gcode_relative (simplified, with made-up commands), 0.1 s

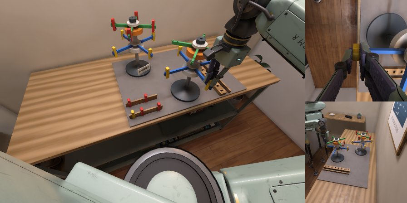R 620 -75 209, 2 1 -100, 77 63 3, 12. Base. Camera 226 24 538, 56 19 -81, 33 -95 0

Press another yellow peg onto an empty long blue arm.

G91 G1 X0.3 Y0.1 Z0.4 A0.0 B0.0 C0.0 S27.4
